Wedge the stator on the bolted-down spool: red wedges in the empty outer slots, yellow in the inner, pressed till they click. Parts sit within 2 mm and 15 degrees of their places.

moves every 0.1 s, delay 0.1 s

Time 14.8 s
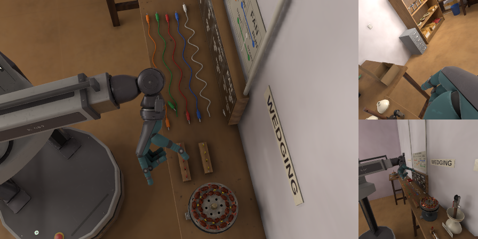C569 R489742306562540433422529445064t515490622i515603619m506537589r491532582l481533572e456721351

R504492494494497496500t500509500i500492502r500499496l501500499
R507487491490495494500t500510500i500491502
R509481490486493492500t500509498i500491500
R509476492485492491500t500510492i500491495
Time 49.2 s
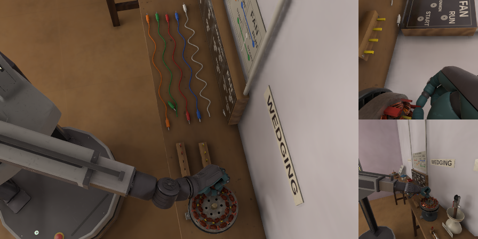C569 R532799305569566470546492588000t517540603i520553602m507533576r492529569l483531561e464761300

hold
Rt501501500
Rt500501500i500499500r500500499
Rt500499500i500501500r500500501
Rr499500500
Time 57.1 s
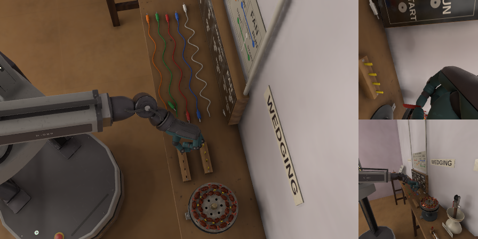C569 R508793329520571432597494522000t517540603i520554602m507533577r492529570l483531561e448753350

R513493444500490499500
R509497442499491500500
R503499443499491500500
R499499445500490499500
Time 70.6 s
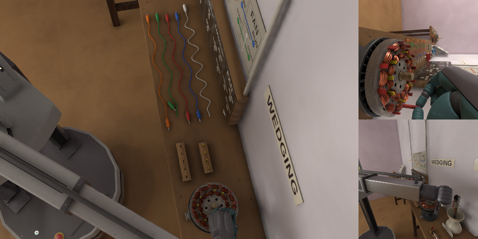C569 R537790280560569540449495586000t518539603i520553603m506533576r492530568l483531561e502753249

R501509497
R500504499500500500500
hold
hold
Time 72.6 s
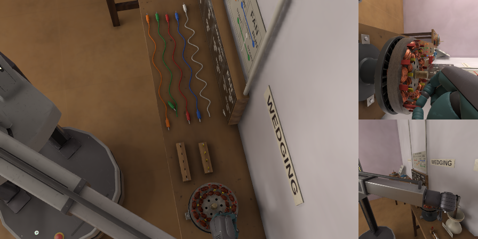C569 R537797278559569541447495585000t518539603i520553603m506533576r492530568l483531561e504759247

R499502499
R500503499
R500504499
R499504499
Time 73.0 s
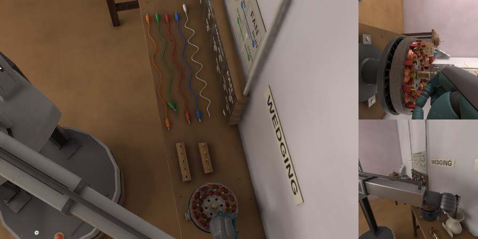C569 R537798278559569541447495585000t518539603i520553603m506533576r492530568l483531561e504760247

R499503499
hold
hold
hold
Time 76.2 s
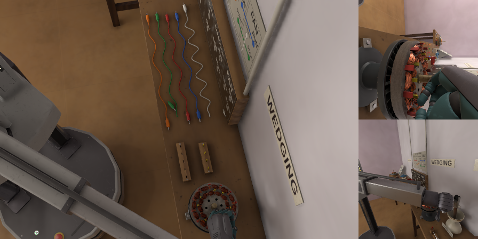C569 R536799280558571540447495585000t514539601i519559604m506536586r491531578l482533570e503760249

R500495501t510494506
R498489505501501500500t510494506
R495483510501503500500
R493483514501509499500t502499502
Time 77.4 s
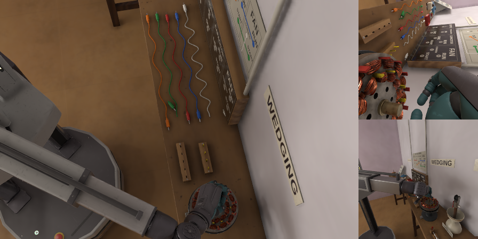C569 R530791297571570504499496600000t518536604i519559604m506536587r491531578l482533570e475753277

R494499518500519499500
R494500518500519499500
R494502519499519499500
R494503519499519499500
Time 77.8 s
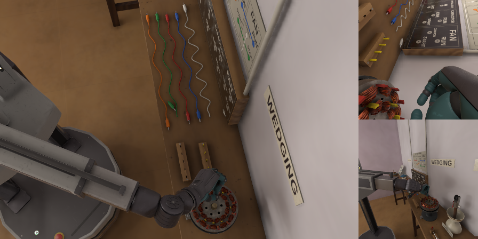C569 R528791305570570483527496596000t518536604i519559604m506536587r491531578l482533570e465753293

R495504518500519499500
R495505517500519499500
R496507517499520499500
R496509516499520499500
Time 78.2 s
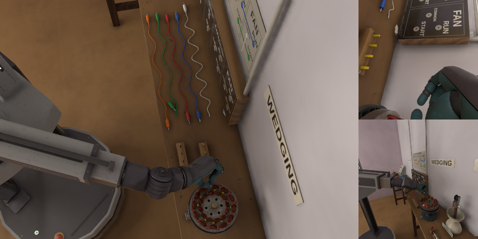C569 R526794312563569464553496585000t518536604i519559604m506536587r491531578l482533570e458754309

R496510515500519499500
R497511513500519499500
R498513512500519499500
R498514511500519499500
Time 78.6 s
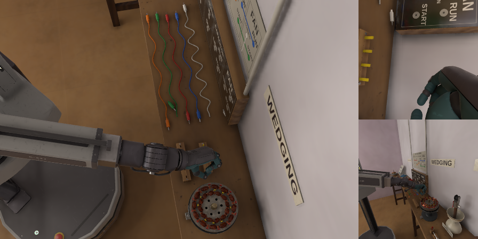C569 R524799317551568448574495567000t518536604i519559604m506536587r491531578l482533570e455759324

R499515510500519499500
R500516508499519499500
R500516506499520499500
R500516504500520499500
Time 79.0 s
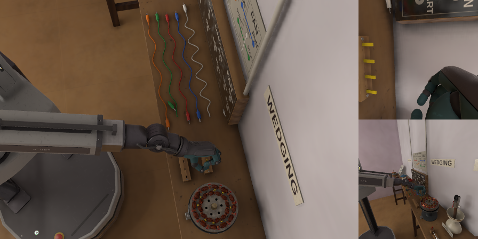C569 R523806321536567435590495544000t518536604i519559604m506536587r491531578l482533570e457765337

R501516503500520499500
R501517502500520499500
R501518502499520499500
R501520502499517499500
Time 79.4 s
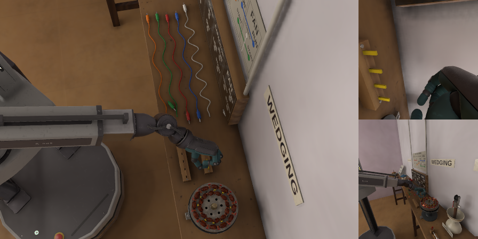C569 R523813322517567427598493516000t518536604i519559604m506536587r491531578l482533570e464772348

R501523501500513500500
R501523499500507500500
R501520499500503500500
R500515499
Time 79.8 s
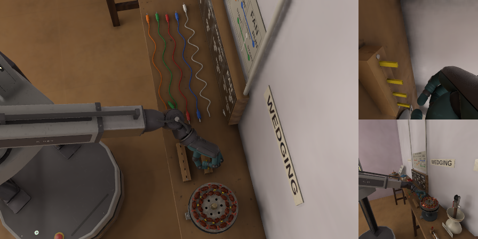C569 R523822323508566425600493504000t518536604i519559604m506536587r491531578l482533570e468780352

R500509499
R500504499
hold
hold
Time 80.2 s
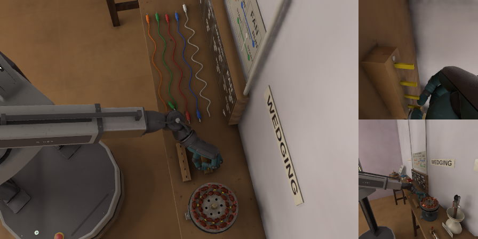C569 R523825323508566426600493504000t518536604i519559604m506536587r491531578l482533570e468782352

R500500499t500499500
Rt499503499i500496499
Rt499504500
Rt500504500i501496499
Rt500503500i500496499
Rt500501500
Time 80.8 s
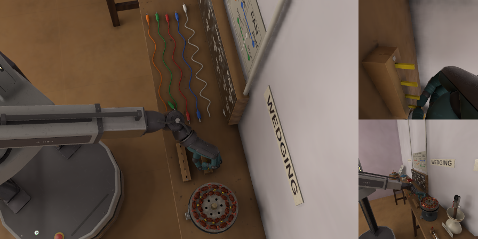C569 R523825323508566426600493504000t517540604i520555603m506536587r491531578l482533570e468782352

Rt500500498i500498499m500500499r500500499
R500498498t501501497m500498496r500499496l501499497
R500494498t501502498i501497498
R500485499t501503499m500498496r500499496l502499496
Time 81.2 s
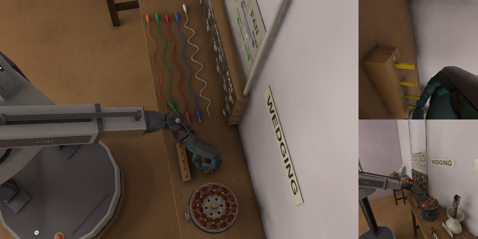C569 R523824323508566426600493504000t518539603i520554603m507535584r492531576l482532568e468781352

R500475499500499500500t500503499m500498496r500499496l501499496
R501465498500497500500m500498496r500499496
R501456496500495500500m500499496r500499496l501500497
R502451492500493500500r500499496l501500498
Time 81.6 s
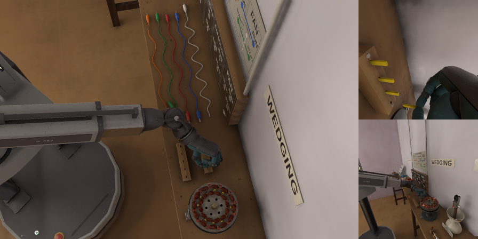C569 R523813323510566426600493507000t517540603i520553602m507533580r492530572l483531564e466770350

R505450486500492500500
R510455476500493500500m500500498r500500497
R515463465500493500500
R518476458500493500500
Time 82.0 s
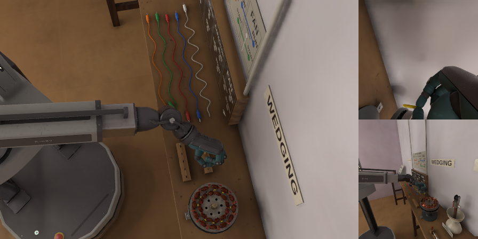C569 R525794318517567427598493516000t517540603i520553602m507533577r492529570l483531562e465757344

R519488456500493499500
R517499459500494499500
R515506464500494499500
R511512473500496500500
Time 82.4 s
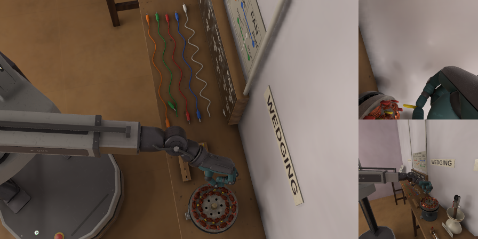C569 R533788301524567429596493526000t517540603i520553602m507533576r492529569l483531561e470751327

R507515482500498500500
R503514491
R501510496
R500506499
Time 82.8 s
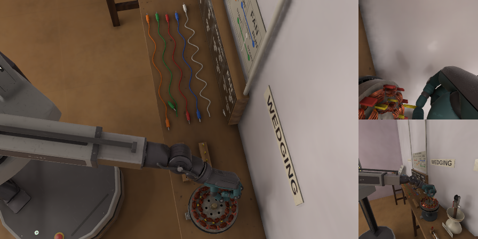C569 R536794292527567430595493530000t517540603i520553602m507533576r492529569l483531561e473757319

hold
hold
hold
R500501498
R500502498
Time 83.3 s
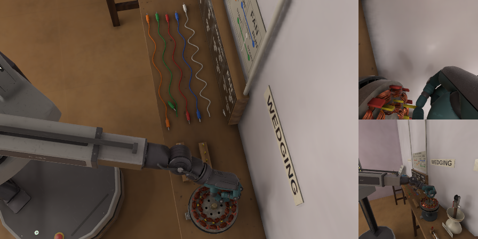C569 R536795292527566430595493530000t517540603i520553602m507533576r492529569l483531561e473758319

R501502498
R501502498
hold
R500501499
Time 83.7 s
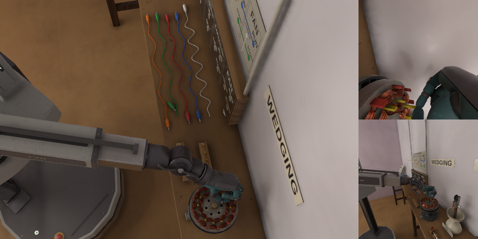C569 R537796292527566430595493530000t517540603i520553602m507533576r492529569l483531561e473758319

R499502499
hold
R500502499
R500502499
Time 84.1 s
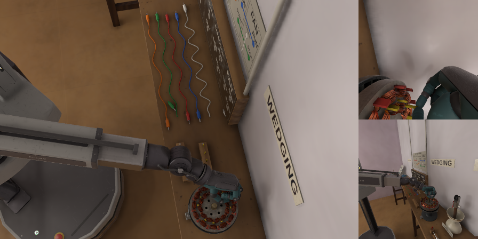C569 R537797292527566430595493530000t517540603i520553602m507533576r492529569l483531561e473759319

R500502499
R500503499
R500503499
R500503499
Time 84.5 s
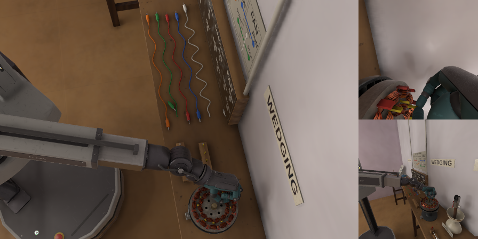C569 R537798292527566430595493530000t517540603i520553602m507533576r492529569l483531561e473760319

R500503498
hold
R500500499
hold
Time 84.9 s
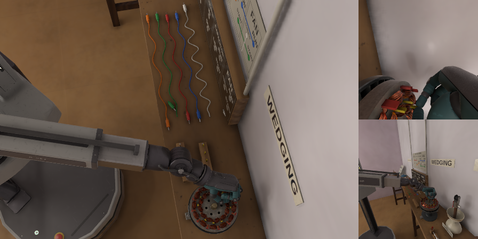C569 R537799292527566430595493530000t517540603i520553602m507533576r492529569l483531561e473761319

Rt501503499m500500499
Rt501501499i500499499r500500499
Rt500499500i500501500m500500501r500499500
Rm500500501r499500500
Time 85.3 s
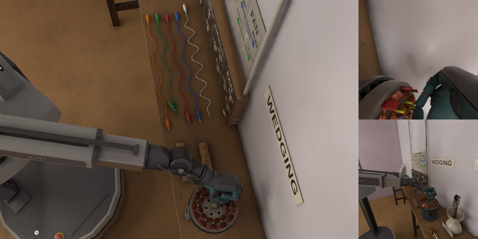C569 R537799292527566430595493530000t518539603i520554603m507533576r492529569l483531561e473760319

Rr500500499
Rt500499500i500501500r500500499
Rt500497501i500502500
Rt500496500i500503501
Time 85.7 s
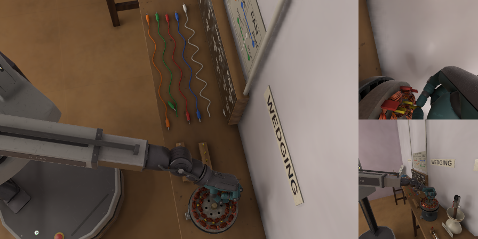C569 R537799292527566430595493530000t518538604i520555603m507533576r492529570l483531561e473760319

Rt500498500i499504501m500501503r500501502l500500502
Rm500502506r500501503l499501506
Rt500502500m500502508r500500504
R500498499t500501500m500501503r499501503l500501506
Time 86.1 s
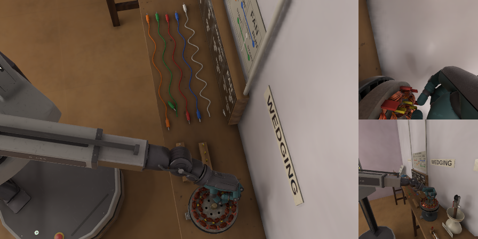C569 R537799292527566430595493530000t518536604i519559604m507534582r492530573l482531566e473760319

R500495499501499500500m500501503r499501503
R501493499502499501500m500501503r499501503
R502492499503500501500r500501502l500501502
R504494501503500501500m500501502l500501502
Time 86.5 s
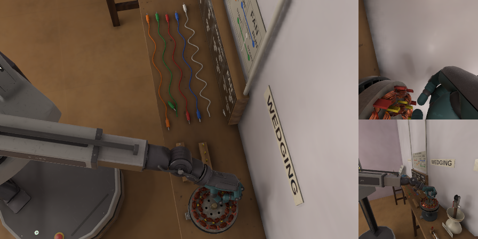C569 R537796292527568432595493530000t518536604i519559604m507535586r491531577l482532569e474758318

R506498502503500501500
R505503502502500501500
R502506500502500501500
R500507499
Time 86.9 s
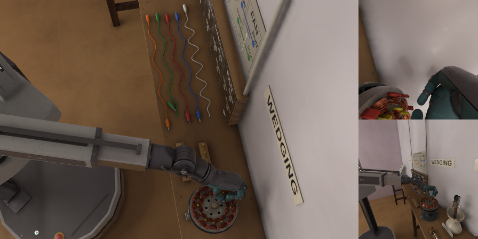C569 R539797294526571434595493530000t518536604i519559604m507536587r492531578l482532570e476757318

R499507498
R498508498
R498509498t502499502
R500509498
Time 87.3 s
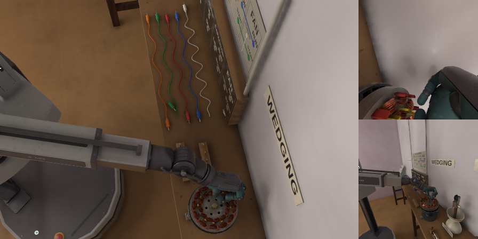C569 R538799294526571435595493530000t514539601i519559604m507536586r492531578l482532570e475759318

R501507497t505497504
Rt507496505
Rt508496506
Rt509495506
R501502498t510494507
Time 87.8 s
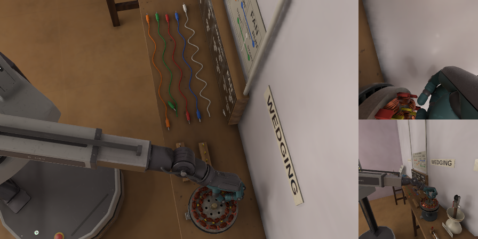C569 R538799294526571435595494530000t513539601i519559604m507536586r492531578l482532570e476759318

R502497498t511494507
R501489504500501500500t510494507
R497481513499502500500t508495505
R490480526499503499500t503498501
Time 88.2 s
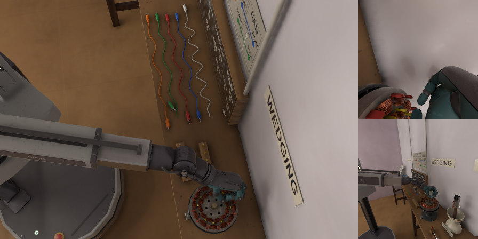C569 R539796295524572435595494529000t523534607i519559604m507536586r492531578l482532570e476755321

R482487537499505499500t495503497
R478497543498507499500t494504496
R477504544498508500500t495503497
R479512541498508500500
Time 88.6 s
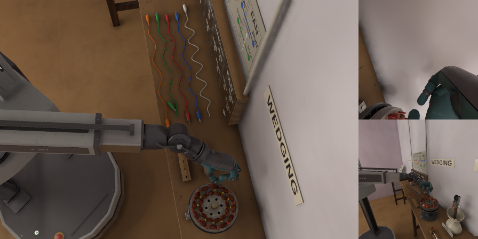C569 R532792309521570432597493523000t520535605i519559604m507536586r492531578l482532570e470753333

R481522538498507500500
R485532531499507500500
R489537522499507500500
R493539513499506500500
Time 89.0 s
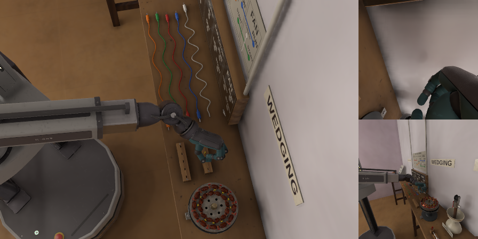C569 R524800325514568428599493513000t518536604i519559604m507536586r492531578l482532570e465761351

R496537507499505500500
R498533503500504500500
R499529501
R500524500
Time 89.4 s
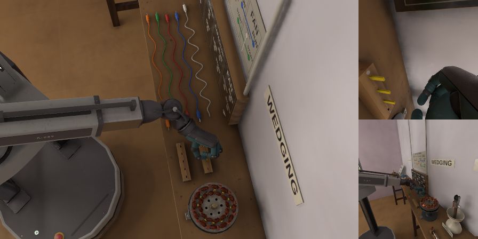C569 R521817330508567426600493505000t518536604i519559604m507536586r492531578l482532570e466777357

R500518499
R500513499
R500508499
R500504499500500500500
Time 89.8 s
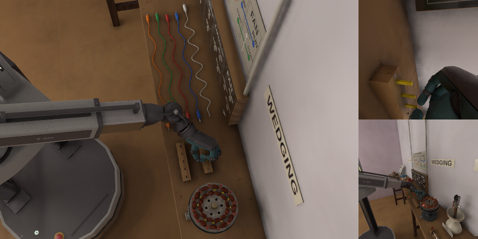C569 R521824330508567426600493504000t518536604i519559604m507536586r492531578l482532570e467781357

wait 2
Rt500499500
Rt500502500i500497500
R501500498t499504500i500496499
Rt500504500i501496499
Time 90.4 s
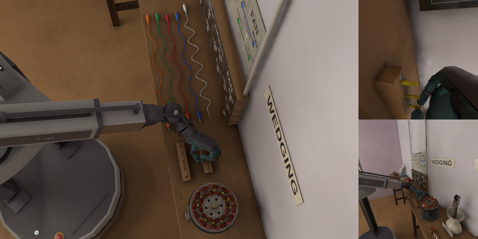C569 R521825330508567426600493504000t518537604i519558604m507536586r492531578l482532570e467782357

Rt500503500i501496499
Rt500502500
Rt500498499i500499499
Rt500500498i500498499m500499497r500499497l501500498
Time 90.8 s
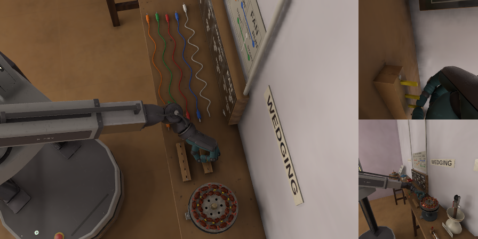C569 R521825330508567426600493504000t517540604i520555603m507536586r492531578l482532570e467782357

Rt501501498m500498496r500499496l502499496
Rt500503499i500498499m500498496r500499496
Ri500498499m500498496r500499496l501499496
R500497499t500503499m500498496r500499496l501499496
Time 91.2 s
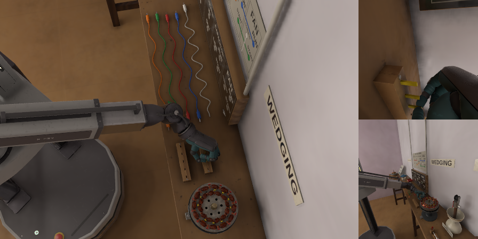C569 R521825330508567426600493504000t517539603i520554603m507534583r492530575l483531566e467782357

R500494499m500499496r500499496
R500486499500501500500m500499497r500499496l501500497
R500478499500502500500i501497499m500500497r500500496
R501468498500505500500
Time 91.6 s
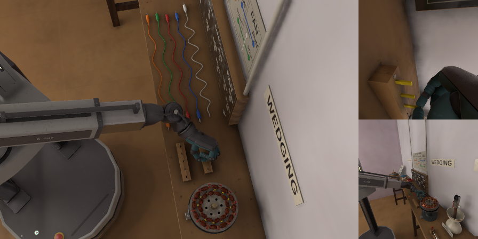C569 R521821330507567426600493504000t517540603i520554603m507533578r492529570l483531562e467778358

R502460497500510500500
R503454493500514500500
R505452488500516500500
R507454479500517500500
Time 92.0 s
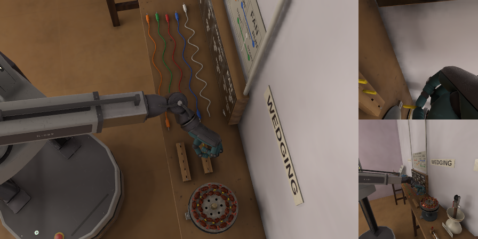C569 R522806329498567426599493491000t517540604i520553603m507533577r492530569l483531561e471767360

R509460469500517500500
R511471459499516500500
R512484453499516500500
R513493449499517500500
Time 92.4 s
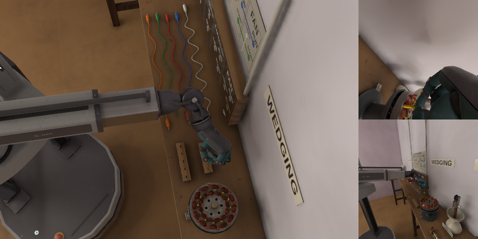C569 R525789314478567429593493465000t517540604i520553603m507533576r492530569l483531561e486752351

R513498448499517500500
R512500449499516500500
R511501452500514500500
R510504459500512500500
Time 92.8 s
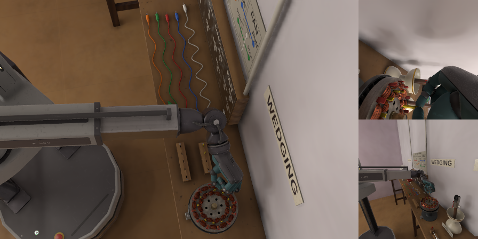C569 R529788296463567435584493446000t517540604i520553603m507533576r492530569l483531561e498752340

R508508466500510500500
R506512475499507500500
R504515484499504500500
R502513492
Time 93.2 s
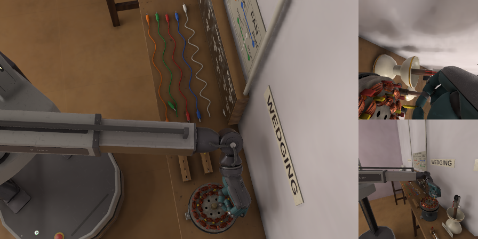C569 R532792281454567442574493433000t517540604i520553603m507533576r492530569l483531561e509756327

R500510496
hold
R500502499
hold
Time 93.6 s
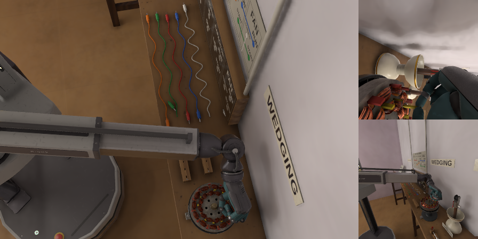C569 R532795280453566442574493433000t517540604i520553603m507533576r492530569l483531561e509758326

Rt502503499i500497498m500500499r500500498
hold
R499500500499502498500
R499500500496504495500
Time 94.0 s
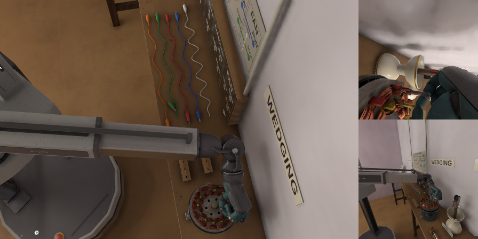C569 R532795280453567442573492432000t518540604i520553603m507533576r492530568l483531561e509759327

R500500499496504494500
R500500499498502497500
hold
hold
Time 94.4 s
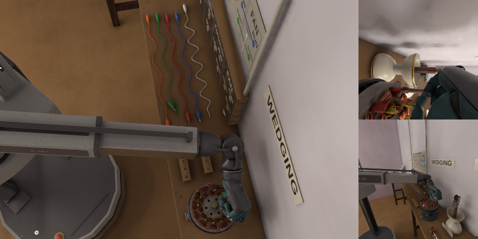C569 R532795280455567441570486430000t518539604i520553603m507533576r492530568l483531561e509760328

hold
R500499499502499502500
R500498498503497504500
R500499498504497506500
R500500498504497505500
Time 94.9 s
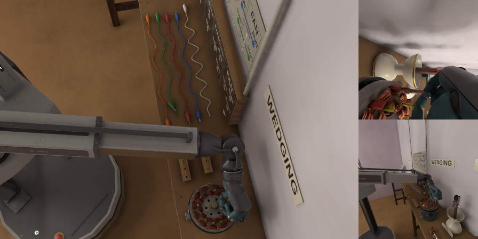C569 R532795280453566442572492432000t518539604i520553603m507533576r492530568l483531561e509759327

R501500499503498503500
R500500499
hold
hold
hold
